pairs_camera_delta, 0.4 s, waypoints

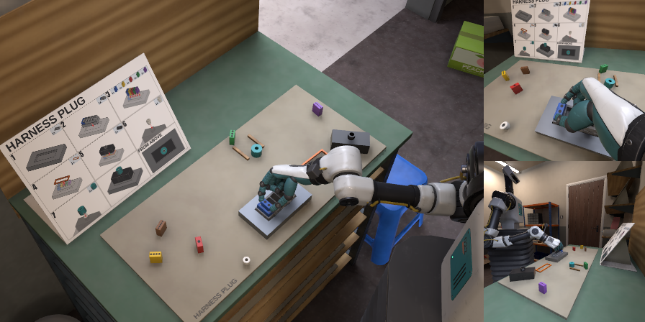R 66 102 1394, -47 80 37, -69 -59 41, 12, tips 16 27 124, 17 65 125, 6 45 62, -10 43 56, -22 42 51. Base. Camera 1247, 1 -60 -80

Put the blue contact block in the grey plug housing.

position x=+1 y=+1 z=+2 grip=-12 thumb thumb_x=+1 thumb_y=+10 thumb_z=-2 index index_x=+0 index_y=-9 index_z=-2 middle middle_x=+0 middle_y=+0 middle_z=+0 ring ring_x=+0 ring_y=-1 ring_z=+0 little little_x=+1 little_y=-1 little_z=+0 | base forward=+0 left=+0 turn_left=+0.0
